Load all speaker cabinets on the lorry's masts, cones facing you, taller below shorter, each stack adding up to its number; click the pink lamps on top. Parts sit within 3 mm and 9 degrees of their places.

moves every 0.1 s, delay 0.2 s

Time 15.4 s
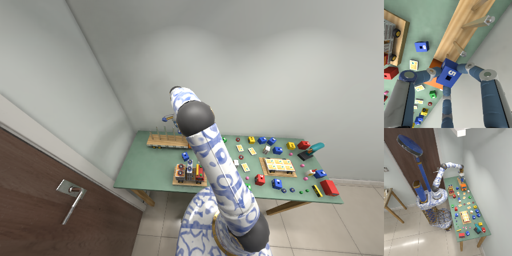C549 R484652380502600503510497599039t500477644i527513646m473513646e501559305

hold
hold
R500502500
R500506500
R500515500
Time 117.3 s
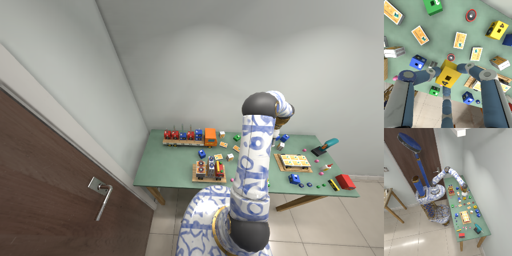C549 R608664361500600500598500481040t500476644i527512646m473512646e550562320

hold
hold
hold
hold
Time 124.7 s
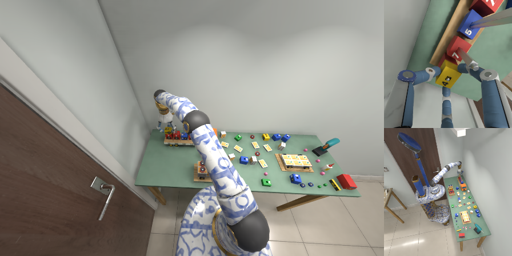C549 R460665389502600494494494400043t500475644i529514646m470513646e503585326

Rt500492501i505505500m496505500
Rt500491502m496506500
Rt500493502i502503500m499503500
Rt500495501i500501500
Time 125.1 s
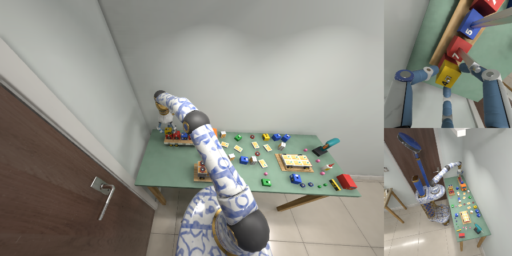C549 R460666389502600494494494400052t500469645i532517646m468516646e503585326

hold
hold
hold
R500497500
R501491499
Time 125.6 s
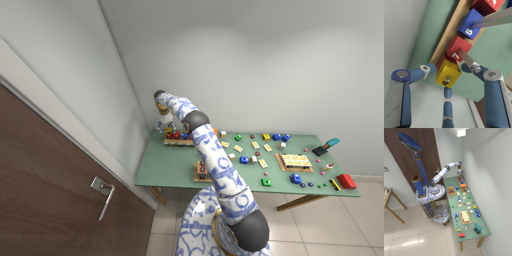C549 R460666389502600494494495400059t500463646i533519646m467519646e503585326

R503477498500502500500
R508463495500506500500t500499500i501500500m499501500
R520453488500515500500
R534450481500524500500
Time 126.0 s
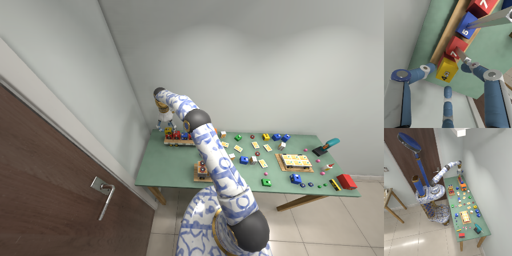C549 R461659388502600494492495400059t500463646i533519646m467519646e504583325

R545458475500532500500
R551470472499538500500e529449464
R554484471499540500500e526457463
R554494471499540500500e524465464
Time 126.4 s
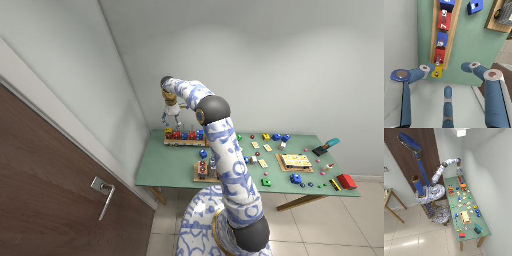C549 R475641379500600495456496410060t500462646i533519646m467519646e514562316

R555499472499541500500
R555500473499540500500
R555500474499540499500
R555500474499540499500
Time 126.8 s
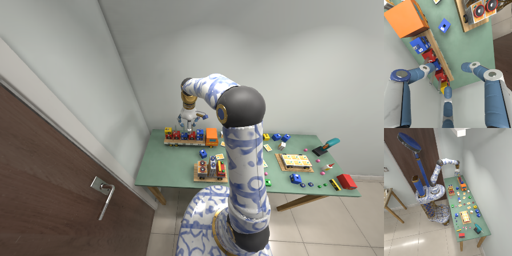C549 R498638367496600497413495450060t500462646i533519646m467519646e524546300

R555500475500540499500
R555500475500541499500
R555500476499540499500
R555500477499540499500
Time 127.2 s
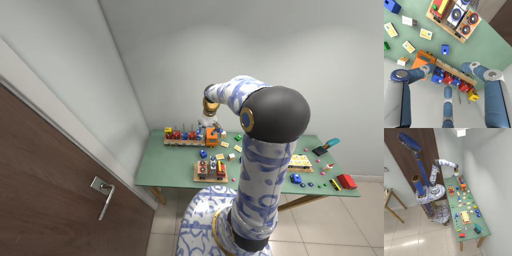C549 R521638357495600500400495507060t500462646i533519646m467519646e532538287

R555500478499540499500
R555500478499539499500
R555500480499539499500
R555500481499540499500
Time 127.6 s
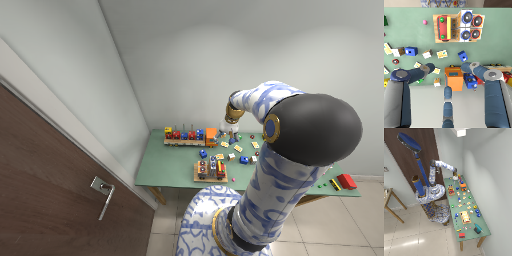C549 R544638347496600502421496561060t500462646i533519646m467519646e538535277

R555500480499540499500
R555499481499539499500
R555500482499539499500
R555500483499539499500
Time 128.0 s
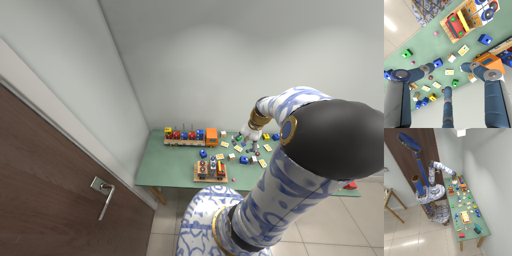C549 R564638339497600503462497592060t500462646i533519646m467519646e541534272

R555500483499539499500
R555500484499540499500
R556500485499540499500
R556500486500539499500
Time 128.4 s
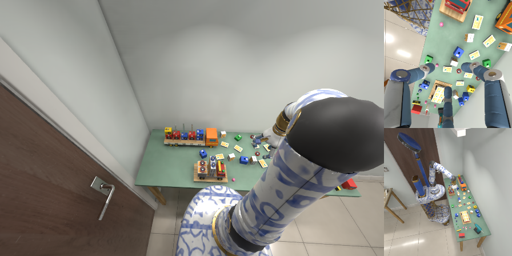C549 R591638330499600502526498597060t500462646i533519646m467519646e545534274

R556500486500539499500e514511527
R556501486500539500500
R555507487499539500500
R556516488499540499500
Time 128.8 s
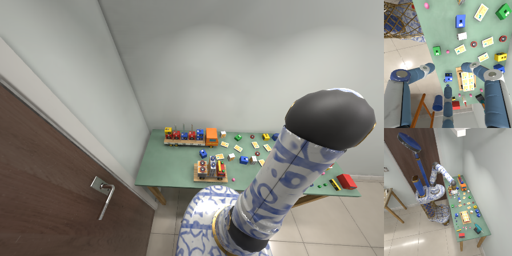C549 R614638324500600501575499566060t500462646i533519646m467519646e551538284

R557531489500540499500
R555544490500538499500
R550553491500534500500
R542556493500529500500
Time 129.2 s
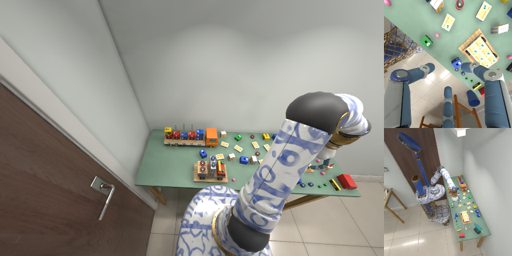C549 R638647319500600500599500513060t500462646i534519646m467519646e564548298

R527552496501519499500
R513544499501510498500
R504528500
R500515500
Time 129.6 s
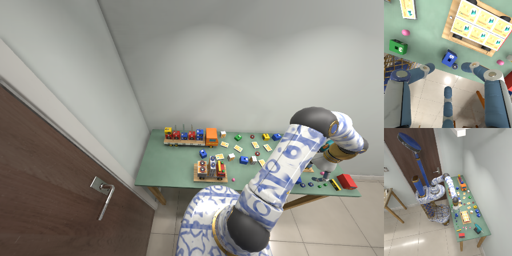C549 R653670316499600500597501476060t500462646i534519646m467519646e582566308

R499506500
hold
hold
hold
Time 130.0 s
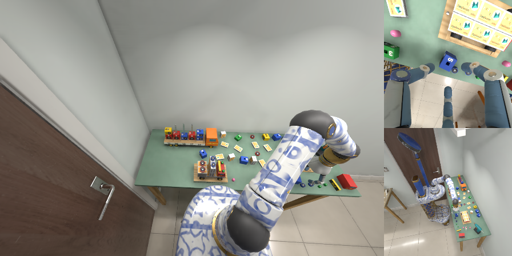C549 R654676316500600500597500475060t500462646i534519646m467519646e585570309

hold
R499502501
R499507501
R498516502500500501500
R498525502
R498529501
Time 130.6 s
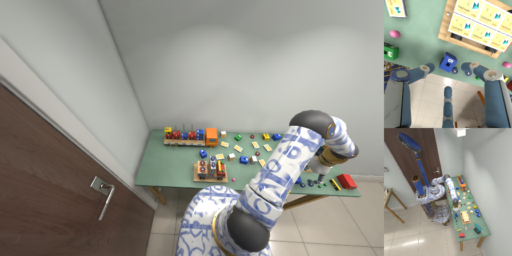C549 R654677316501600500597499475060t500462646i534519646m467519646e585570310

R499528500t500502500i498500500m502499500
R500520500t500507500i493497500m506496500
R500511500t500511500i490495500m510494500
Rt500511500i490494500m510494500
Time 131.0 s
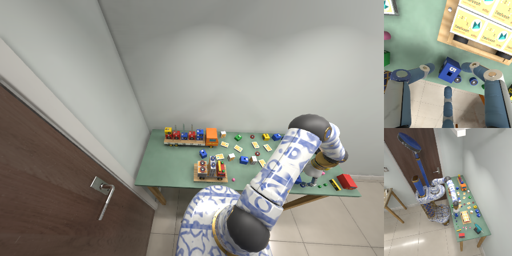C549 R653688316500600500597500475060t500462646i533519646m467519646e588576311

Rt500501500i499500500m501500500
Rt500499499i495498498m504499498
Rt500503498i489495496m510496496
Rt500509496i484492493m516492493
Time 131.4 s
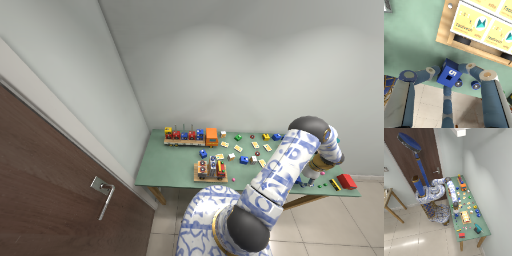C549 R653691316500600500597500475044t500473646i528515647m472515647e589578312

Ri484493494m516493494
Rt500505498
R500497500
R500492500
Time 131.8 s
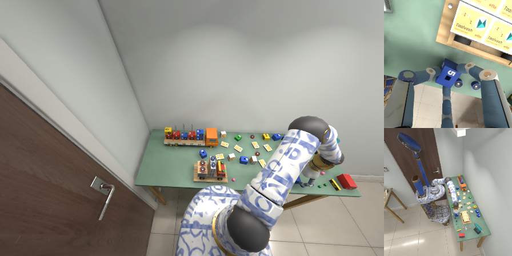C549 R653691316500600500597500475040t500476644i527512645m472512645e589578311

R497478502500499500500
R491464504500497500500e482479500
R477452509500493500500
R463445516499489500500
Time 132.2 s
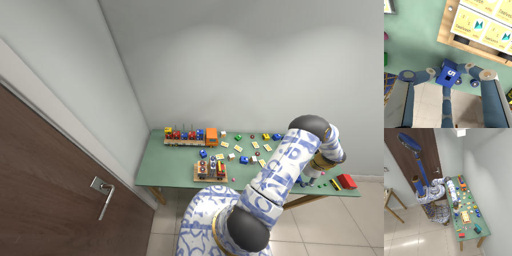C549 R652687317500600500597500475040t500476644i527512645m472512645e587575311

R449442521499485500500
R441441525499482501500
R438442526499481501500
R437443527499481501500m516496495
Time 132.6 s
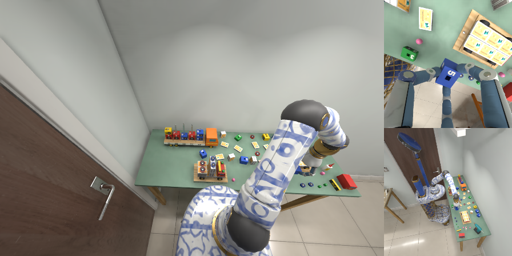C549 R641668322501600500599499487040t500476644i527512645m472512645e570559308

R436449526500481501500t500504499
R437458526500481501500
R437472527499480501500i484496495
R437486527499480501500
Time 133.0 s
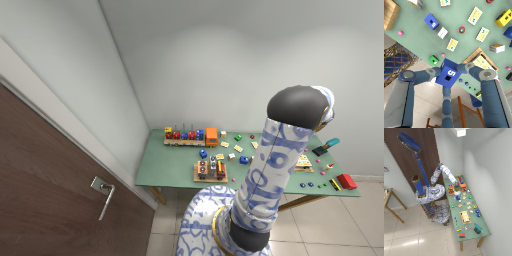C549 R612642334501600500598499518040t500476644i527512645m472512645e549543296

R437495527499481501500
R437498526500481501500
R437500526500481501500
R437500527500481501500
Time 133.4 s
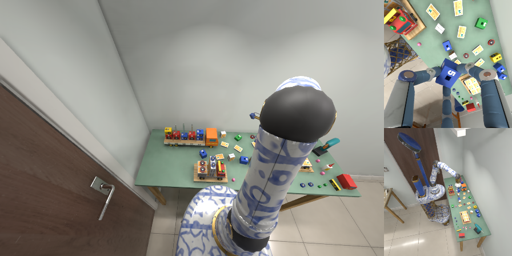C549 R586634346501600500589499545040t500476644i527512645m472512645e540538287

R438500527500481501500
R437500526500481501500
R438500526500481501500
R438500526500481501500e479509514
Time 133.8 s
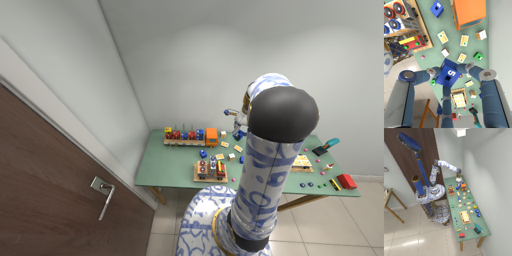C549 R559634357501600499573500568040t500476644i527512645m472512645e534538287

R439500526501481501500
R438500526501481501500m517496495
R438499526500481500500
R438500527500481500500t500500499i483498494
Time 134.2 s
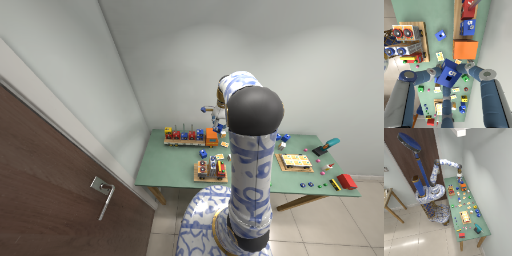C549 R533634368500600499551500586038t500478643i527511645m472512645e526542293

R438500526501481501500m517497494
R440500525501481501500
R448500522501484501500t500501500
R458500518501487501500t500502500i485496495m515495495
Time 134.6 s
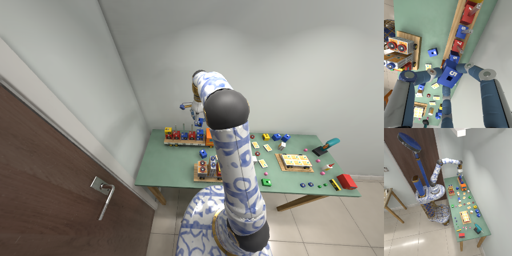C549 R507634380501600499525501597038t500479643i527511645m472512645e516549302

R474500511501492501500
R489501505
R497504502500499500500
R500507501m515497495
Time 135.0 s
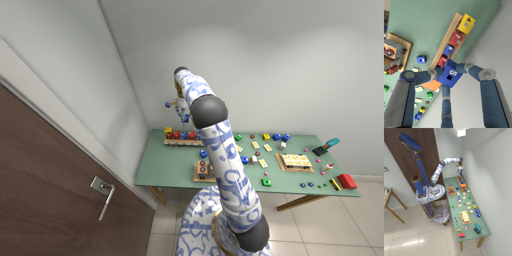C549 R489634387501600500506500600037t500479643i527510645m472511645e510558310

R501506500
R501502500501500501500
hold
Rm516497495
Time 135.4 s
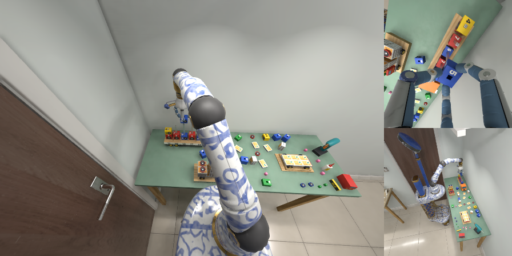C549 R488636388501600499505501600037t500479643i527510645m472511645e509559311

Ri485497495
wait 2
R500501499499500500500
R499502498497501500500
R498502497495501499500
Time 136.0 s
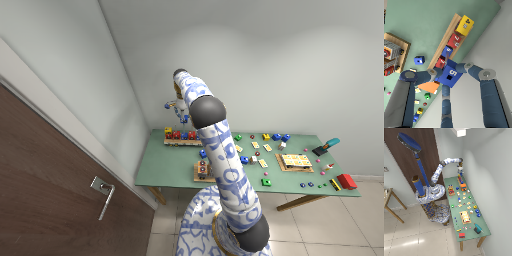C549 R488636388500600500505500600037t500479643i527510645m472511645e509559310

R497502496495501499500
R498503496496500500500
R499504498m516498495
R500505500499500500500
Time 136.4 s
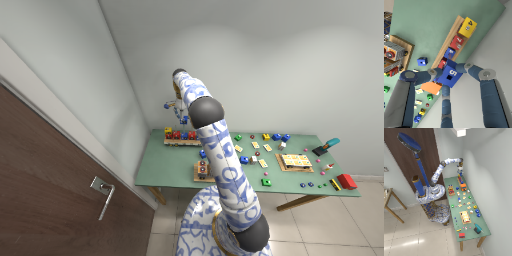C549 R487637386501600495507505600037t500479643i527510645m472511645e509561312

R500506500
R500506500
R500505500
R500505500i484498495
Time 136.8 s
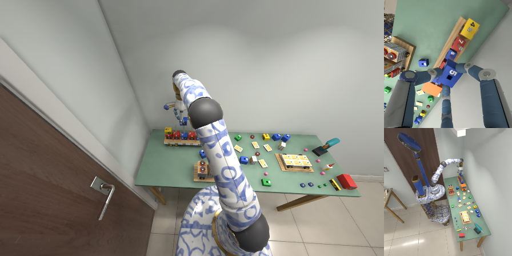C549 R487639386501600492507508599037t500479643i527510645m473511645e508563314

R500505500
R500504500
R500502500
hold
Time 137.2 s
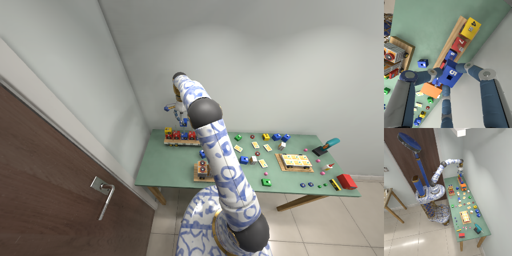C549 R487642386501600492507508599037t500479643i527510645m473511645e508563314

hold
R500502500
R500506500
R500516500
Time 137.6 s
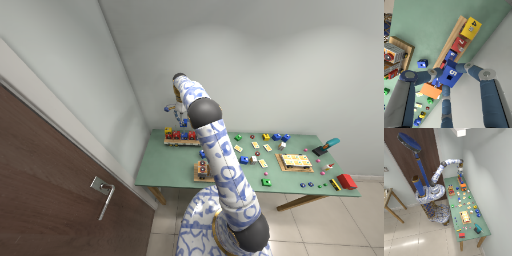C549 R487642386501600492507507600037t500479643i527510645m473511645e508563314

R500526500
R500535500
R500538499i489497497m511497497e493511505
R500535499t500501500i496500499m504499499e493511505
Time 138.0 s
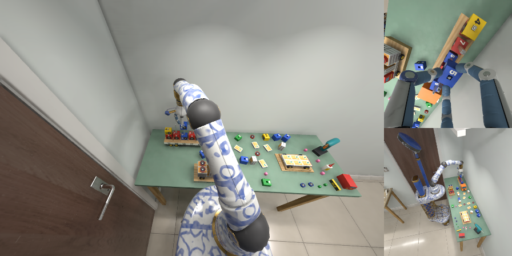C549 R487651386501600492507508599037t500479643i527510645m472511645e507565315

R500530500t500499500i500501500m499500500e495510506
R500520500t500498500i501501500m499501500e497507504
R500511500t500499500i499500500m501500500
Rt500499500i500500499m501501500
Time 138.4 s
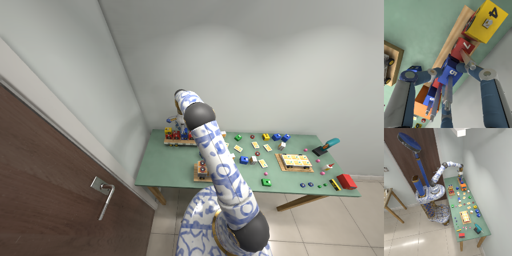C549 R487665386501600492507508599039t500479643i528511646m471511646e505570318

R501501500t500497500i503502500m498502500
Rt500489502i506506500m495506500
Rt500488503i505507501m495507500
Rt500490503i502505501m498505501
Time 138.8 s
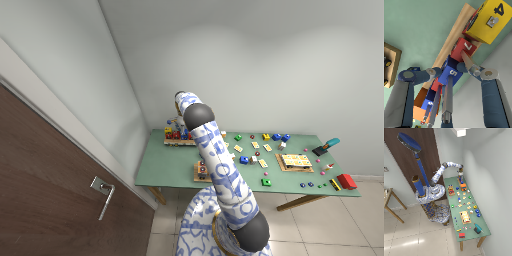C549 R487667386501600492507508600043t500476643i530512645m470513646e505571318

Ri499503501m501502501
Rt500497501
hold
hold
R500496500
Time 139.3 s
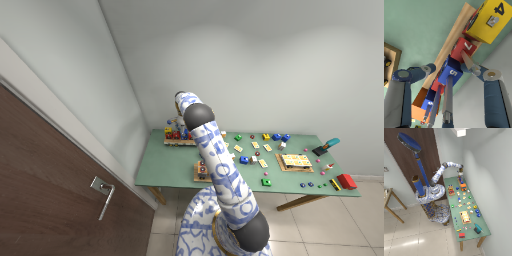C549 R487667386501600492507507600058t500464647i532519647m467519647e505571318

R500491500
R500478499
R500464499
R501454500
R503451499t500498500i501501500m499501500
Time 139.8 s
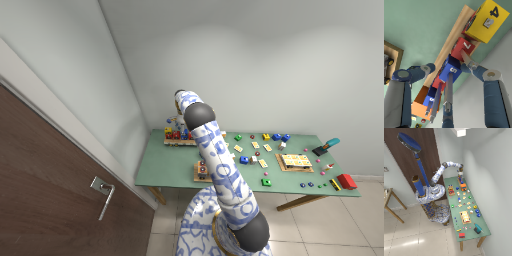C549 R487662386501600492507507600058t500463647i532519647m468518647e505569317

R511459493
R521470487500501500500t500499500
R535483479
R547493472501501500500
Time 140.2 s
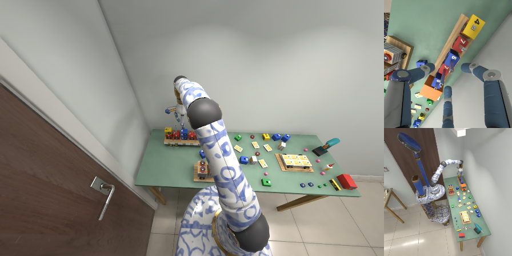C549 R489643385501600493507507600060t500462647i533519647m467519647e508562312

R554499468
R556500466
R556500466500501500500
R557500466
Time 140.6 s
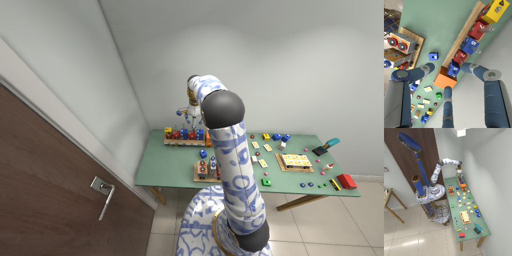C549 R507639374500600495508505600060t500462647i533519647m467519647e518549301

R558499466500501499500
R557499466501501499500
R557500466
R557500466500501499500
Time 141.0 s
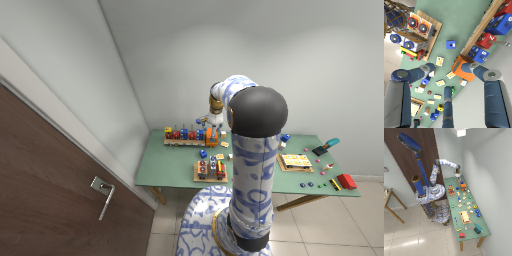C549 R530639359499600496509504599060t500462647i533519647m467519647e528540289

R557500466500501499500
R557500466500501499500
R558500466500501499500
R558503467500501499500
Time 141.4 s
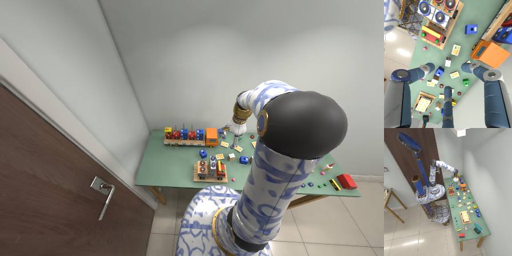C549 R554639344499600497510503599060t500462647i533519647m467519647e537535278

R557512467
R557524466501501499500
R558538466
R558549467500501499500e520515543
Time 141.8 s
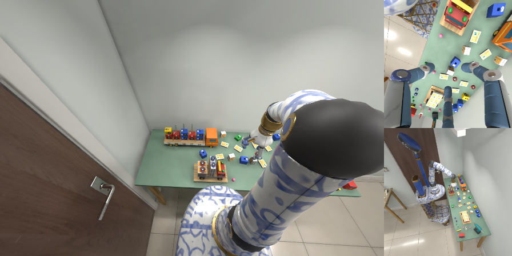C549 R578641330499600499511501599060t500462647i533519647m467519647e542534273

R552555471500501499500e529521548
R543555476e538524542
R529550483e537523532
R516543491
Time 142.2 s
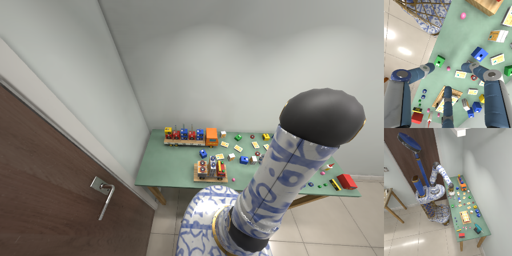C549 R600660316499600500513500599060t500462647i533519647m467519647e552539287

R506529497
R502515500
hold
hold
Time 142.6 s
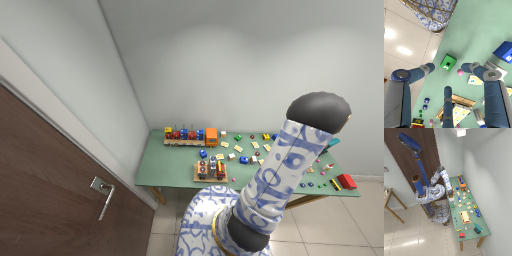C549 R608678311499600500513500599060t500462647i533519647m467519647e564548298

R500500500
hold
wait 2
R500502500
R501507500500501500500
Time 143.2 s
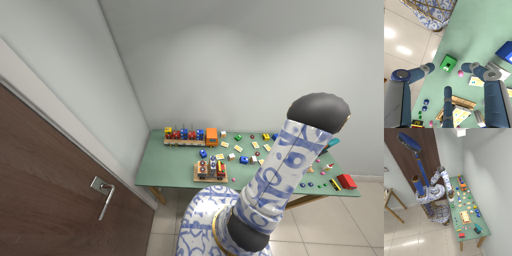C549 R608679311500600500513500599060t500462647i533519647m467519647e565549298

R501516499
R501525498
R500529499501500499500
R500528500t500503500i498498500m503498500
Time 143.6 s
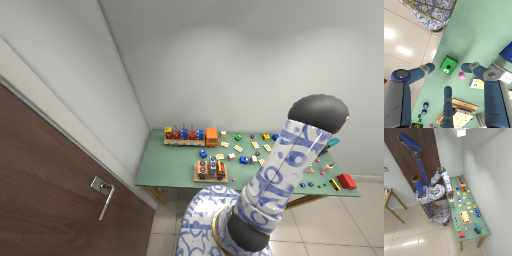C549 R609683311500600500514500599060t500462647i533519647m467519647e568551300

R500520500t500509500i493495500m508495500
R500511500t500512500i490494500m511494500
Rt500512500i490494500m511494500
Rt500500499i497499499m503499499
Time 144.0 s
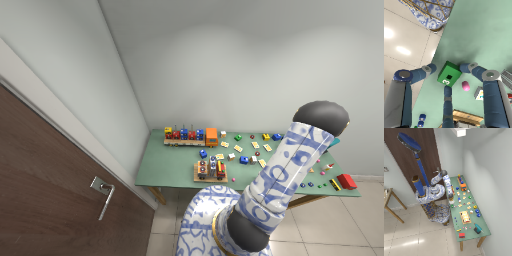C549 R609695310500600500514500599050t500468647i529517647m471517647e576557303

Rt500501498i492497497m508497496
Rt500505496i486494494m514494493
Rt500509496i483492493m517492493
R500500500
